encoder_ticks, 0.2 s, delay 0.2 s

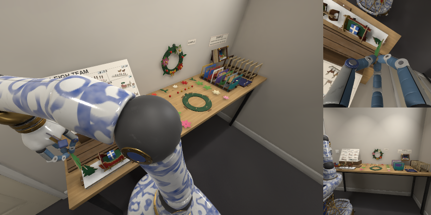R joints -60 5 -24 91 1 86 -50, 362 233 227, -1 -4 -100, 5 100 -4, 1, tips 0 -10 147, 8 4 145, -6 4 146. Torso joints 401. Base. Head -38 42. Camera 6 100 612, 59 -46 -67, -61 -79 0
1362,2105,1780,3084,2054,3027,1477,1,0,-10,147,8,4,145,-6,4,146,401,0,0,2048,1617,2527

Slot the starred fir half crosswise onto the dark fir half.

1363,2107,1781,3092,2058,3019,1469,0,0,0,142,2,-2,141,-1,-5,142,401,0,0,2048,1617,2527
